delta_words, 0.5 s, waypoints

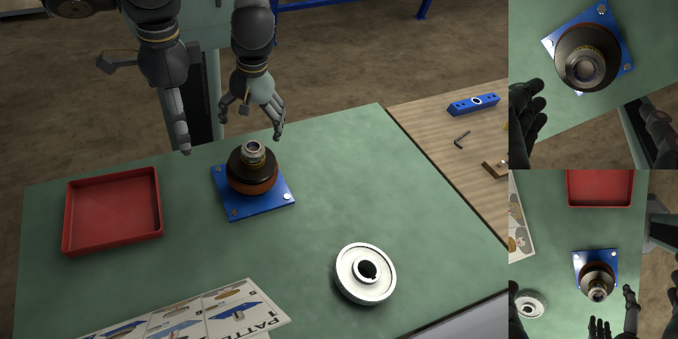R -131 405 432, -1 100 0, -34 -1 94, 126, tips 0 -93 133, 23 92 135, 0 92 135, -23 92 135. L 11 514 524, 2 100 1, -97 1 23, 110, tips 0 65 145, 23 -63 146, 0 -63 146, -23 -64 147. Base. Camera 716, 3 80 61, 100 -4 0

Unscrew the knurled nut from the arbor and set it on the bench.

R right 0t500500500i500500500m500500500r500500500 L right 8 near 30 tipaway 1 cw 55 close 1t500500500i500500500m500499500r500500499 B500500500
